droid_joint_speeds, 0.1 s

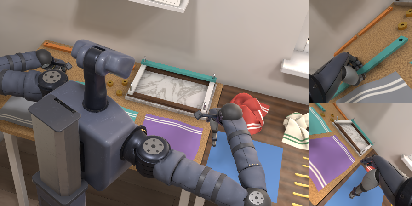R joints 94 83 -80 133 -86 63 -170, 405 -245 932, 0 0 -100, 74 67 0, 96, tips 15 -12 123, 21 106 124, 4 106 125, -13 107 122, -28 104 102. L joints 93 124 -108 138 49 -55 51, 305 478 802, 0 0 -100, -91 -42 0, 16, tips 17 -33 124, 21 -64 125, 4 -63 125, -12 -62 122, -28 -60 109. Torso joints 564. Base. Camera -675 -733 2144, 59 42 -69, 63 -77 8

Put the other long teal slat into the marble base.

[0.02, -0.01, 0.02, -0.01, 0.03, 0.03, 0.00, 0.00, 0.000, 0.000, 0.000, 0.000, 0.000, 0.000, 0.000, 0.000, 0.000, 0.000, 0.000, 0.000, 0.000, 0.000, 0.000, 0.10, 0.00, 0.48, 0.06, 0.51, -0.38, -0.22, 0.99, 0.000, 0.000, 0.000, 0.000, 0.000, 0.000, 0.000, 0.000, 0.000, 0.000, 0.000, 0.000, 0.000, 0.000, 0.000, -0.011, 0.000, 0.000, 0.00]
